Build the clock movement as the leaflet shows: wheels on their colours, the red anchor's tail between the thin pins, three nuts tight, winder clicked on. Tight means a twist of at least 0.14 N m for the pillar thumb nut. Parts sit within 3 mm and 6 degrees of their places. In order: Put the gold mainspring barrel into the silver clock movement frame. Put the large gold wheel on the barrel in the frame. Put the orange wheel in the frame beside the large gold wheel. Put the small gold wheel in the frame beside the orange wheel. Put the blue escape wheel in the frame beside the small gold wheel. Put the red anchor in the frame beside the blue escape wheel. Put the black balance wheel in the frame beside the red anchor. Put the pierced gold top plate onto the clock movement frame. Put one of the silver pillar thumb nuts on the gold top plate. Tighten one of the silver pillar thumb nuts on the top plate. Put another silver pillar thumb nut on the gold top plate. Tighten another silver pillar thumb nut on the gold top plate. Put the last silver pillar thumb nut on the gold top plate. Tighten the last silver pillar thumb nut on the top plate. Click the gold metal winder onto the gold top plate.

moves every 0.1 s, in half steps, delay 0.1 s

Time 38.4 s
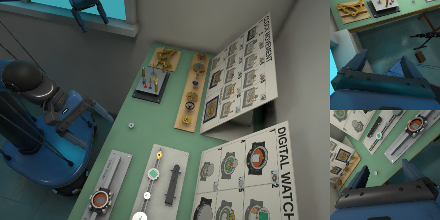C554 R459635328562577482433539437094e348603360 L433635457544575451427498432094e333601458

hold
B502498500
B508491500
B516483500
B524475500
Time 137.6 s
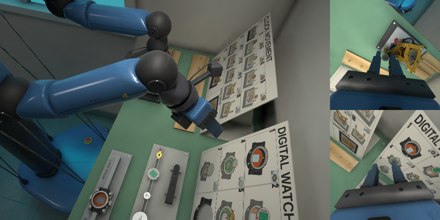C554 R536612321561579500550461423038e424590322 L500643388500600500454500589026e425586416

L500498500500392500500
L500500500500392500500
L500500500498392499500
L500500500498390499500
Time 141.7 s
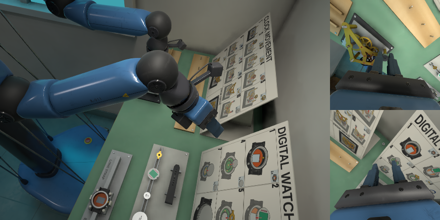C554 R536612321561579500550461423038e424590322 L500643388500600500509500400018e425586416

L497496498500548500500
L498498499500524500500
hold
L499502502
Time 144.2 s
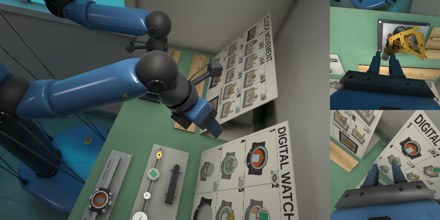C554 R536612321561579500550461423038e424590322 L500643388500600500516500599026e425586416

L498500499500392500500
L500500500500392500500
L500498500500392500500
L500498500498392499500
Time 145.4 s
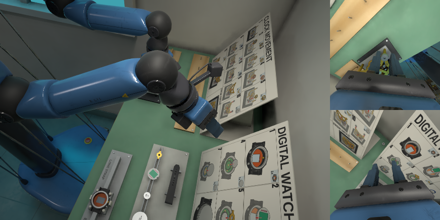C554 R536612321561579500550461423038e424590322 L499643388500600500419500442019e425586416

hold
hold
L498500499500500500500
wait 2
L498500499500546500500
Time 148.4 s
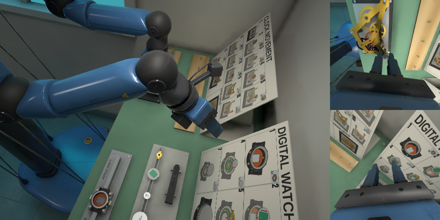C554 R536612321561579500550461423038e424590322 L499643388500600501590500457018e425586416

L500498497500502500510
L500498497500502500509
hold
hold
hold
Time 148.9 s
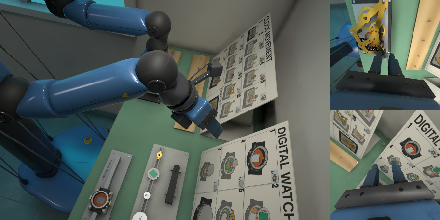C554 R536612321561579500550461423038e424590322 L499643388500600501590500456027e425586416

hold
hold
hold
hold
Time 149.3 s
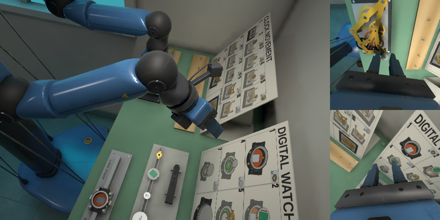C554 R536612321561579500550461423038e424590322 L500643388500600501590500456027e425586416

hold
L500500500
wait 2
R484502488 L499500502
R465506473497498500500
R442510454495494503500
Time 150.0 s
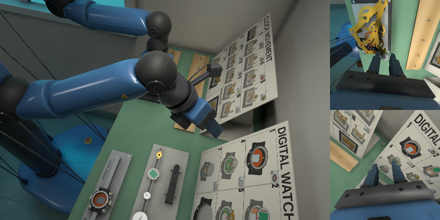C554 R532612318561579500551461423038e420591321 L500643388500600501590500456027e425586416

R423512439493490509500
R414514432490486513500
R411514432488480516500
R411516432485476519500
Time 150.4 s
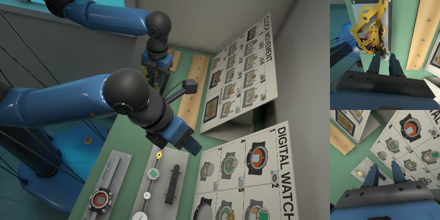C554 R514615304554584500562460432038e409593320 L499643388500600501590500456027e425586416

R414516432485476519500
R412516431485476519500
R409516431488476519500
R409516431488476519500
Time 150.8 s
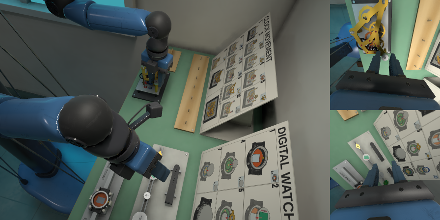C554 R497618291544590500576463447038e402594320 L499643388500600500590500456027e425586416

R409516431488474519500
R409516431490474520500
R409516431491474521500
R412516431491474521500
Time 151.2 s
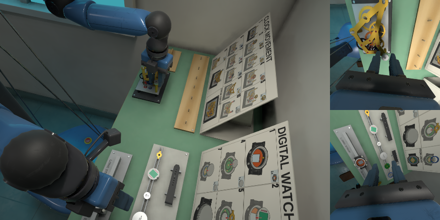C554 R475622274530595500591472469038e399594320 L499643388500600501590500456027e425586416

R412516431492474519500
R409516431492472519500
R411524432494472521500
R420546440495470522500
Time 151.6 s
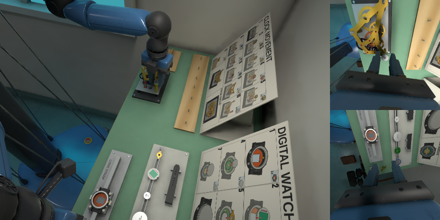C554 R456626259516599500598484490038e399594319 L499643388500600500590500456027e425586416

R434568451494466523500
R458588469497470520500
R480598484498478516500
R492588494497486510500
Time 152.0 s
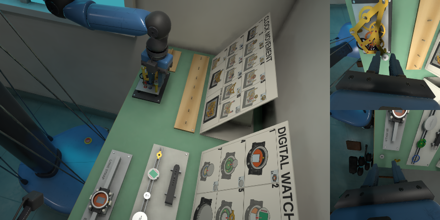C554 R446644252502600501599498511038e399594317 L499643388500600501590500456027e425586416

R498568499498494506500
R499546502 L500500500
R500528500
R500516500
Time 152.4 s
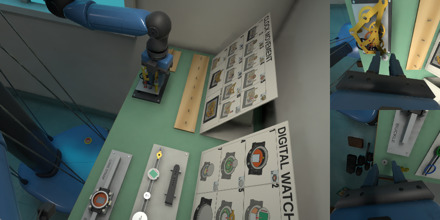C554 R446656252500600500599500514038e400594317 L500643388500600501590500456027e425586416

hold
hold
R500500500
hold
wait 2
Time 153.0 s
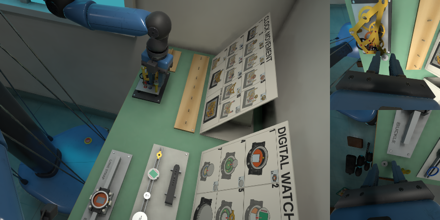C554 R446657252500600500599500514038e400594317 L500643388500600501590500456027e425586416

R498512499500498500491
R497526500
R497528500501500498500
R498522499
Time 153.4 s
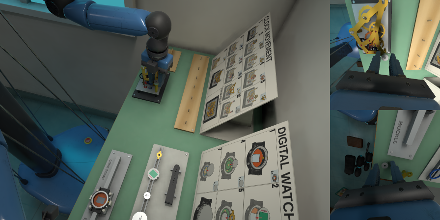C554 R445661252500600500599500515029e400594317 L500643388500600501590500456027e425586416

R500512500
R500504500
hold
hold
R500500500500500500471
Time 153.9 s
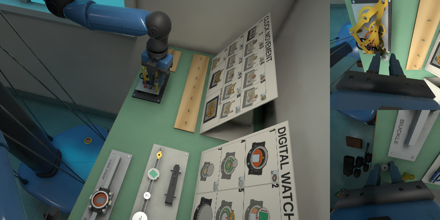C554 R445663252500600500599500514029e400594317 L499643388500600501590500456027e425586416

hold
R500500500
hold
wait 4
R500480500 L500482500
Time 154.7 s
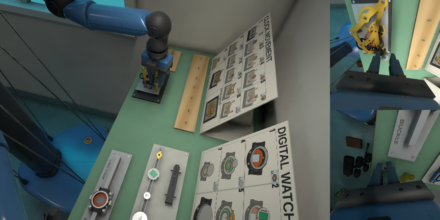C554 R445663252500600500599500514017e400594317 L500643388500600501590500456027e425586416

R499454502500496500500 L496466502498498496500
R500424503500482500500 L484454508494498482500
R501406508500464500500 L466452517488498467500
R505408529500436500500 L452466526485498455500
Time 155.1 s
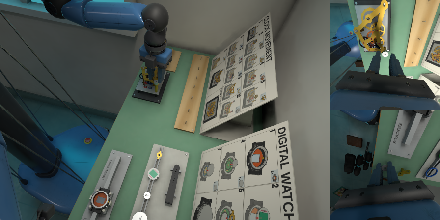C554 R446651252500600500597500524017e399594318 L498636389509600497590490457027e415590420

R512424553500408500500 L442484528482498448500
R519452576500396500500 L434492532481498447500
R524478593500394500500 L429494536481496450500
R526492602500394500500 L422494538485496460500
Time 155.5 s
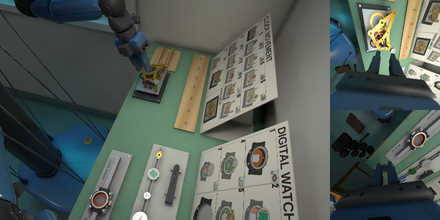C554 R448637265500600500560500580017e394594324 L484632395545588485579452462027e379594434

R528498606502396501500 L414496542491496475500
R530500608502396501500 L410498544496496492500
R530502608501396498500 L408502542500496503500
R530502608501396498500 L411502542
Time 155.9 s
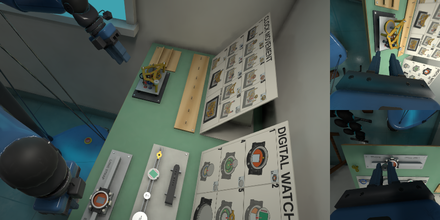C554 R454636289500600499486501599017e386593328 L465631404558580482573440468027e354586443

R529500609503394500500 L418502540498498499500
R529500609503396500500 L434502529498498496500
R529500609503396500500 L453506521
R530500608502396501500 L474512513
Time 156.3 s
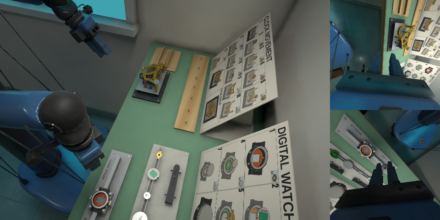C554 R460636312500600499419501559017e383593323 L449631412559579483573439469027e338576446

R531502609502396501500 L491516505
R533502610503396500500 L499514502500500500500
R530500610503396500500
R529500609501396498500 L500502500
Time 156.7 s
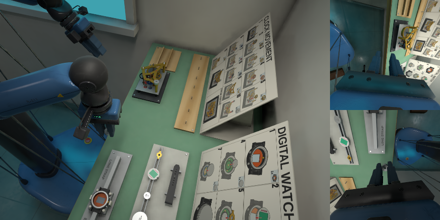C554 R467636336500600499401500484017e391594321 L447634413559579483573439469027e336575446

R529500609501396498500
R529500609503396500500
R530498610502396501500
R530498610502396501500
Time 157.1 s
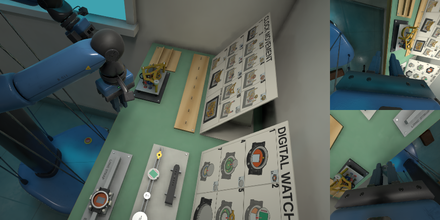C554 R473637359500600499442500419017e404594326 L446634413559579483573439469027e336575446

R530500610503396500500
R530500610501400498500
R530498610501406498500
R529498609502424501500
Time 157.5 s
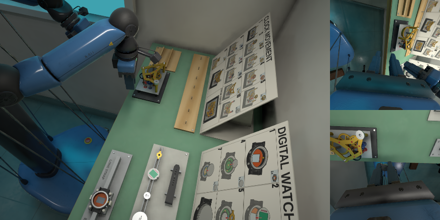C554 R479637383500600499515499401017e417590338 L447634413559579483573439469027e336575446

R527498605502444501500
R524500590501466498500
R520502569501482498500
R512508540
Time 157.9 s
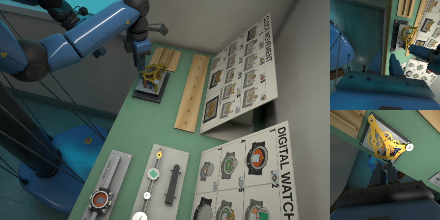C554 R484637404500600499550499413017e427584351 L447634413559579483573439469027e336575446

R505514517
R502512504
R502506501
R500502500
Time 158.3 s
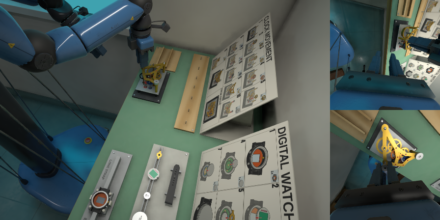C554 R485639408500600500551500414017e428583353 L447634413559579483573439469027e336575446

hold
hold
R502504501
R503510502
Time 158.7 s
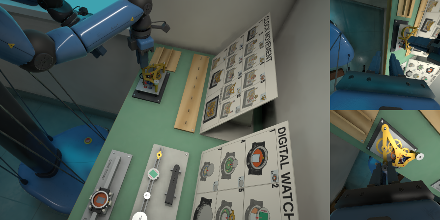C554 R485640408500600500551500414017e428583353 L447634413559579483573439469027e336575446

R503510500
R501510498
R500512500
R499510502
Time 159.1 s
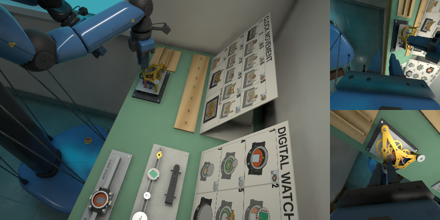C554 R486642408500600500551499414017e428583353 L447634413559579483573439469027e336575446

R499506502
hold
hold
R499502502502548501500
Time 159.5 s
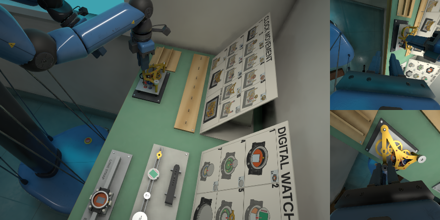C554 R486643408501600500551499414017e428582353 L446634413559579483573439469027e336575446

R499500502502596501500
R499500502502614501500
R499500502500616500500
R499500502500616500500
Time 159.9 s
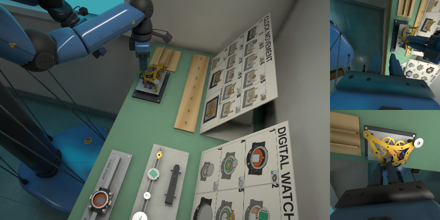C554 R486643408500600500475500403017e428583353 L447634413559579483573439469027e336575446

R499500502501616498500
R499500502500616500500
R499500502502616501500
R499500502501616498500
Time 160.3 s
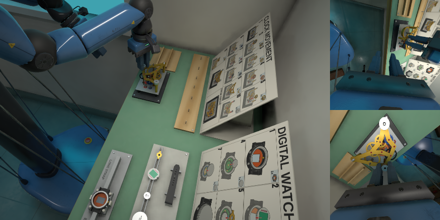C554 R486643408500600500415500448017e428583353 L447634413559579483573439469027e336575446

R499500502500616500500
R499500502502614501500
R499500502500614500500
R499500502500614500500
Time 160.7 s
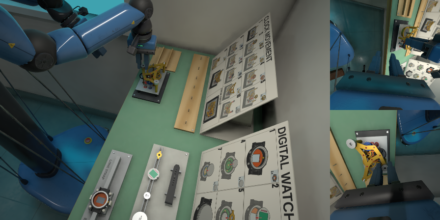C554 R486643408500600500405500532017e428583353 L447634413559579483573439469027e336575446

R499500502501614498500
R499500502501616498500
R499500502502616501500
R499500502502614501500
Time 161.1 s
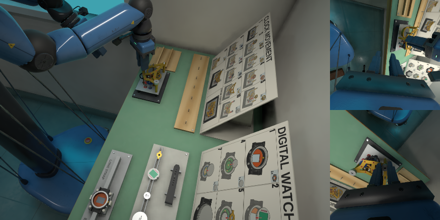C554 R486643408500600500464500593017e428583353 L447634413559579483573439469027e336575446

R499500502500614500500
R499500502500616500500
R499500502501616498500
R499500502500614500500
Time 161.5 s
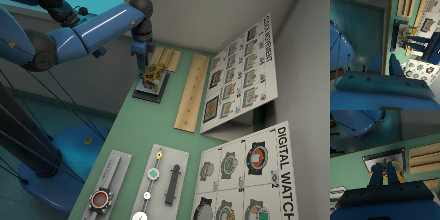C554 R486643408500600500549500587017e428583353 L447634413559579483573439469027e336575446

R499500502500614500500
R499500502501616498500
R499500502500616500500
R499500502500614500500
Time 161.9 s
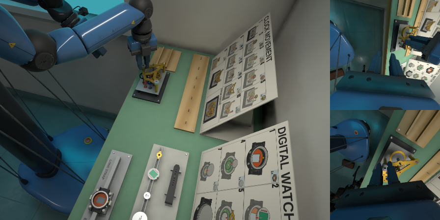C554 R486643408500600500600500508017e428583353 L447634413559579483573439469027e336575446

R499500502501610498510
R499500502500582500509
R499500502500550500500
R499500502500524500500
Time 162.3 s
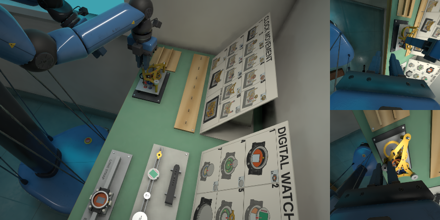C554 R486643408500600500587500451026e428582353 L447634413559579483573439469027e336575446

hold
hold
hold
hold
hold
